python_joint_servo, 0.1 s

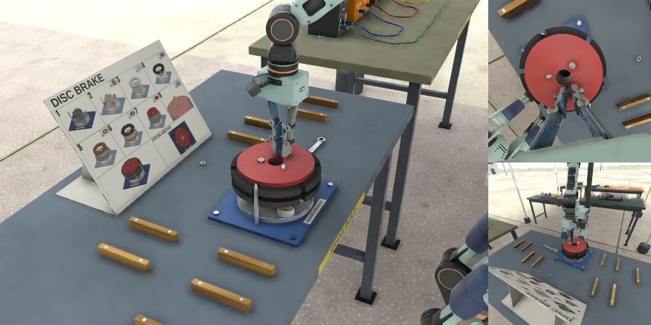R joints -29 38 -8 91 6 51 -61, 526 214 138, 0 0 -100, 99 -17 0, 12. Torso joints 394. Base. Camera 102 1173 758, 40 -74 -53, -89 -46 -3
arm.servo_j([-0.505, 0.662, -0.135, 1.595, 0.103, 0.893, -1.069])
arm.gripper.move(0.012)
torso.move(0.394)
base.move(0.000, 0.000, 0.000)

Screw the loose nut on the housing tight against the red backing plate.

arm.servo_j([-0.599, 0.680, -0.271, 1.590, 0.214, 0.903, -0.662])
arm.gripper.move(0.010)
torso.move(0.395)
